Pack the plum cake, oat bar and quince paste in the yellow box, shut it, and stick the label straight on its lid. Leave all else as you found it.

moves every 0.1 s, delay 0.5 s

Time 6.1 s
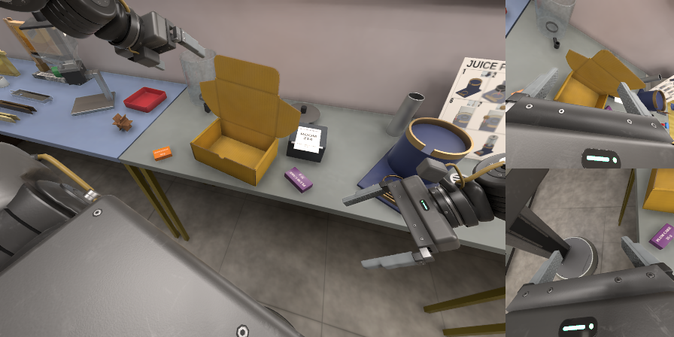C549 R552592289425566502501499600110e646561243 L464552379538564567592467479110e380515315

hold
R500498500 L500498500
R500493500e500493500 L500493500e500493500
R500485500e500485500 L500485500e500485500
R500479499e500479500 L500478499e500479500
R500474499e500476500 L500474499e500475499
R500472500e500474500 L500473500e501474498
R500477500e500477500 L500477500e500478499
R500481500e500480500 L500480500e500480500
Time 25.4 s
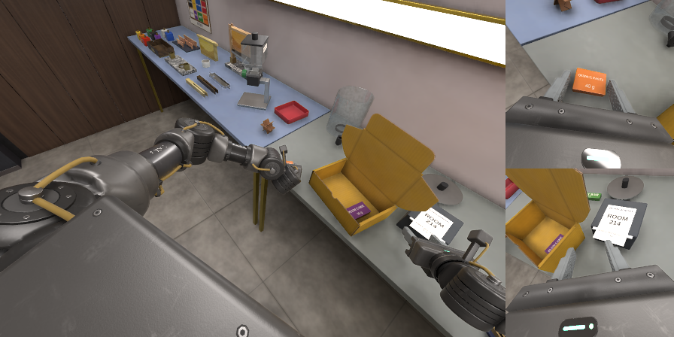C549 R617635306529557577594500465054e639607197 L540662393515557581598500482068e465593352

L500500500500500500497
hold
L500500500500500500497
hold
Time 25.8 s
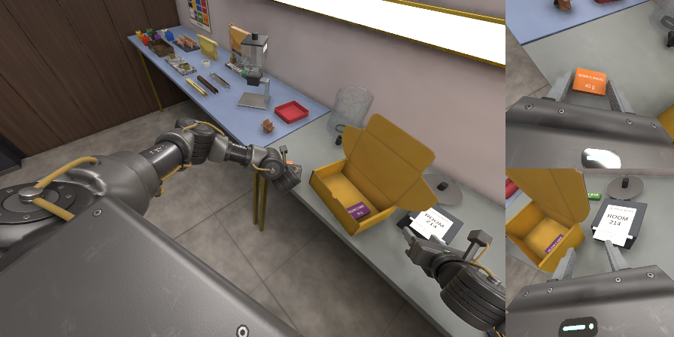C549 R617635306529557577594500465054e639607197 L540662393515557581598500482061e465593352

hold
hold
L500488497
L502476494500501500500
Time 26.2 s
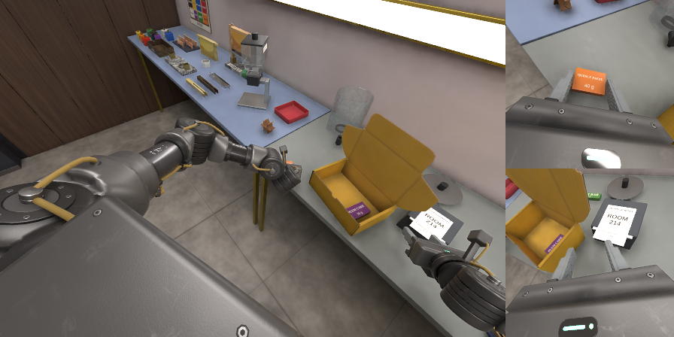C549 R617635306529557577594500465054e639607197 L540662393515557581598500482057e466593352

L509465493499505500500
L518461492497510501500
L526461492496514502500
L532466491495516502500
L536470489496517501500
L538474486496518501500
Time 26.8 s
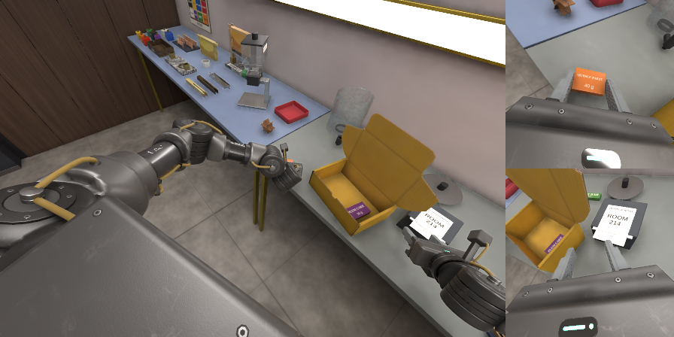C549 R617635306529557577594500465054e639607197 L541656392516558580598500480057e463592352

L539480483496519501500
L539485481497519502500
L540489479497519501500
L539493476498518501500
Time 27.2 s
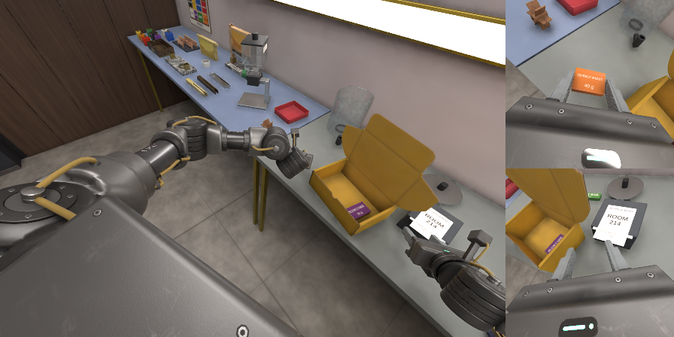C549 R617635306529557577594500465054e639607197 L554639388533563570591500458057e465590353

L537498473498518501500
L535501470499519501500
L533505466500519501500
L529508465500518501500
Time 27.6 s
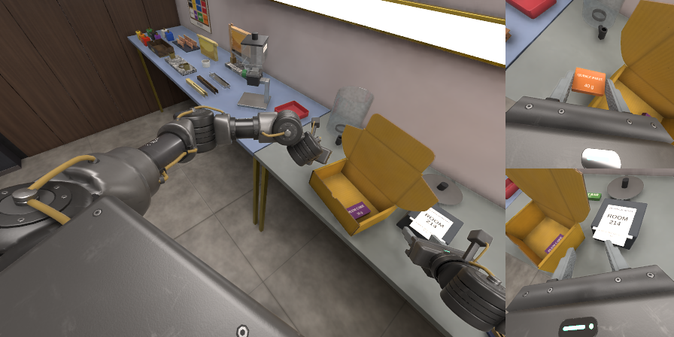C549 R617635306529557577594500465054e640607197 L569632381547567558578500437057e473584354

L523508470500515501500
L517506477500511500500
L509503488
L502501496500502500500
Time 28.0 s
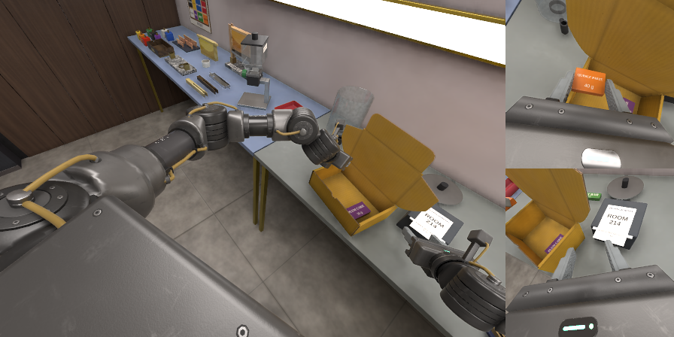C549 R617635306529557577594500465054e639607197 L584632369559569542558500419057e481582353

hold
hold
hold
L502510501499500502500
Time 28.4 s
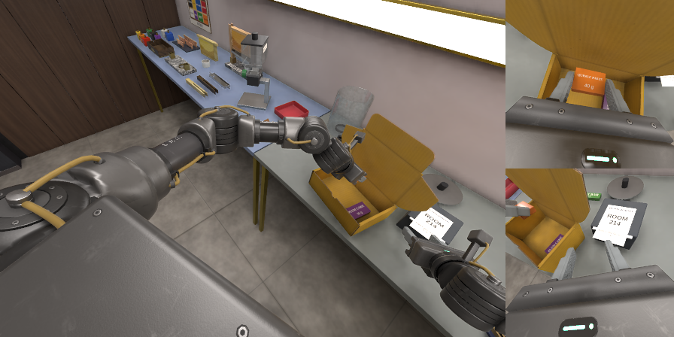C549 R617635306529557577594500465054e639607197 L593635357566569530541500409057e485583351

L504522502498500504500
L507533503497500507500
L508537504496500508500
L508537504496500508500
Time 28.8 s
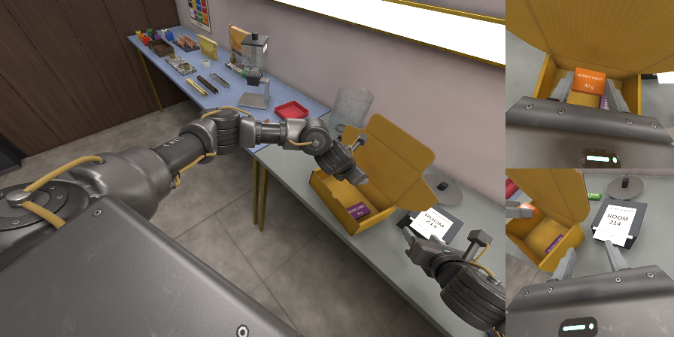C549 R617635306529557577594500465054e639607197 L593635357566569530541500409057e485583351

L506534503497500507500
L504525502499499504500
L501519501499499503500
L498513499498500505500
